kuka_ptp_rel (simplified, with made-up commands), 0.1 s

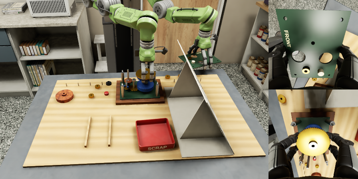R joints -27 20 58 20 41 -120 74, 558 51 116, 0 0 -100, 100 -9 0, 67, tips 19 -43 146, 18 40 146, -18 43 146, -18 -44 146. L joints 31 -29 71 63 48 -132 -148, 394 383 66, 0 0 -100, 97 25 0, 126, tips 19 74 145, 18 -76 144, -18 -76 144, -18 73 145. Torso joints 798. Base. Camera 1405 -113 698, -78 10 -61, 14 99 -2

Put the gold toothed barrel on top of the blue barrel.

R: GRIP(52.0)
R: SET_index({index_x 1.0, index_y 0.6, index_z 0.0})
R: SET_middle({middle_x 1.0, middle_y 1.1, middle_z 0.0})
R: SET_ring({ring_x 1.0, ring_y -1.0, ring_z 0.0})
L: GRIP(118.9)
